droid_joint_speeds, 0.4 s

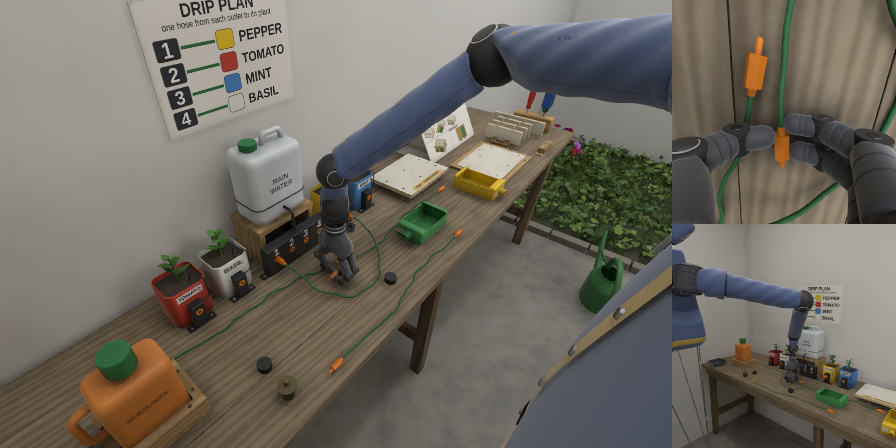R joints 81 29 -122 84 -53 -4 -42, 775 -212 753, 0 0 -100, -99 -12 0, 10, tips 0 -20 159, 15 9 161, -15 16 160. Torso joints 866. Base. Camera 165 292 1566, 61 -51 -61, -65 -76 -2

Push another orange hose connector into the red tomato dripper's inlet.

[0.00, 0.00, 0.00, 0.00, 0.00, 0.00, 0.00, 1.00, 0.000, 0.054, -0.032, 0.000, -0.032, -0.026, 0.000, -0.043, -0.023, 0.000, 0.000, 0.000, 0.000]
